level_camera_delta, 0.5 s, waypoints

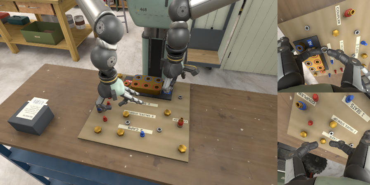R -103 498 413, 2 100 1, 93 -2 35, 27, tips 0 -23 129, 23 102 130, 0 21 131, -23 101 131. L 126 488 509, 1 100 1, -54 1 -84, 13, tips 0 18 129, 23 -93 137, 0 -13 130, -23 -93 137. Base. Camera 618, -1 71 70, 100 2 0

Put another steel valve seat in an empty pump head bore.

R500500500500500500501t500500500i500499500m500500500r500503497 L465537580501474500496t500499500i500500500m500503499r500500500
